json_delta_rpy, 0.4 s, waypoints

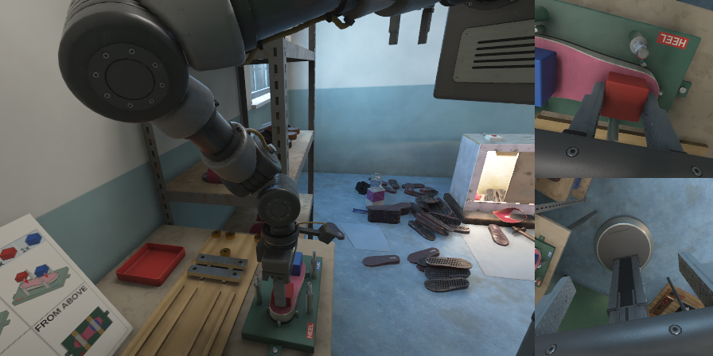R 377 -88 537, 0 0 -100, 0 -100 0, 110. L 217 427 68, 0 0 -100, -73 68 0, 39. Base. Camera -137 632 488, 82 -43 -38, -48 -87 -6

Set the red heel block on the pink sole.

{"right": {"position": {"x": 0.2, "y": 0.2, "z": -0.1}}, "left": {"position": {"x": 0.6, "y": -0.5, "z": -0.2}, "rotation": {"roll": -0.3, "pitch": -0.4, "yaw": 0.0}, "grip": 0.46}, "base": {"forward": 0.1, "left": 0.0, "turn_left": 0.0}}
